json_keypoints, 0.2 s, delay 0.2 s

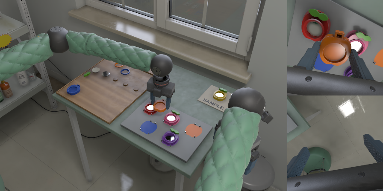R 774 -525 268, 0 0 -100, 0 -100 0, 110. L 856 -78 88, 0 0 -100, 49 -87 0, 59. Camera 274 -820 995, 41 62 -67, 82 -57 -2
{"right": {"points": [773.9, -525.3, 388.5, 773.7, -460.2, 268.5, 773.6, -590.2, 268.4]}, "left": {"points": [856.0, -78.7, 208.4, 875.1, -112.8, 88.3, 836.2, -44.2, 88.5]}}

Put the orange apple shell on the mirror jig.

{"right": {"points": [774.7, -525.3, 388.4, 774.5, -460.3, 268.4, 774.3, -590.3, 268.4]}, "left": {"points": [893.3, -177.1, 206.2, 905.9, -212.0, 86.2, 880.3, -141.8, 86.3]}}
